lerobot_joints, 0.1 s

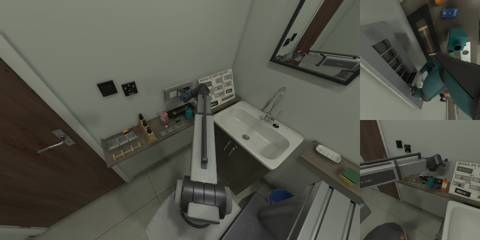R joints 46 93 145 51 -73 106, 677 -390 209, 93 37 1, 1 0 -100, 19, tips 15 18 122, 15 73 123, 7 33 70, -8 29 64, -17 31 57. Torso joints 649. Base. Camera 17 120 770, 55 -43 -72, -62 -79 0
{"j1.pos": 45.9, "j2.pos": 92.6, "j3.pos": 145.0, "j4.pos": 50.8, "j5.pos": -73.4, "j6.pos": 105.6, "grip.pos": 21, "thumb_x.pos": 14.5, "thumb_y.pos": 18.4, "thumb_z.pos": 121.5, "index_x.pos": 14.5, "index_y.pos": 72.8, "index_z.pos": 122.8, "middle_x.pos": 6.7, "middle_y.pos": 32.7, "middle_z.pos": 70.0, "ring_x.pos": -7.7, "ring_y.pos": 28.7, "ring_z.pos": 64.5, "little_x.pos": -17.1, "little_y.pos": 30.6, "little_z.pos": 56.6, "t1.pos": 648.8, "forward.pos": 0.0, "left.pos": 0.0, "turn_left.pos": 0.0}

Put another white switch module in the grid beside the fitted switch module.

{"j1.pos": 45.9, "j2.pos": 92.5, "j3.pos": 147.0, "j4.pos": 50.8, "j5.pos": -73.2, "j6.pos": 105.5, "grip.pos": 4, "thumb_x.pos": 16.3, "thumb_y.pos": 38.0, "thumb_z.pos": 117.3, "index_x.pos": 17.3, "index_y.pos": 52.7, "index_z.pos": 118.9, "middle_x.pos": 6.6, "middle_y.pos": 32.4, "middle_z.pos": 70.6, "ring_x.pos": -7.9, "ring_y.pos": 28.5, "ring_z.pos": 63.9, "little_x.pos": -16.5, "little_y.pos": 30.7, "little_z.pos": 57.6, "t1.pos": 648.8, "forward.pos": 0.1, "left.pos": 0.0, "turn_left.pos": 0.0}
